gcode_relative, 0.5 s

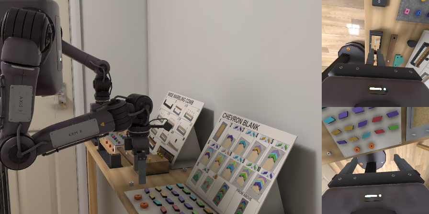R 360 -104 124, 0 0 -100, 0 -100 0, 110. L 272 584 115, 0 0 -100, 99 17 0, 8. Base. Camera 229 -1284 531, 16 97 -17, 99 -17 -1

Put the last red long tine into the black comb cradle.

T2 G91 G1 X0.4 Y0.1 Z-36.0 A-0.1 B0.1 C0.0 S0.0
